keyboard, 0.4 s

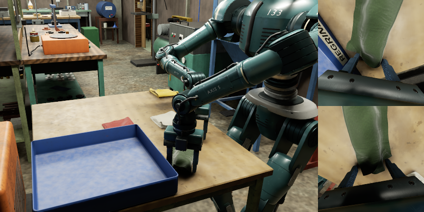R 132 497 964, 0 100 1, -97 0 23, 80. L 79 497 754, 0 100 -1, 97 0 -25, 66. Base. Camera 518, 1 37 93, 100 -2 0

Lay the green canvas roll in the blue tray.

R> f5 L> f4
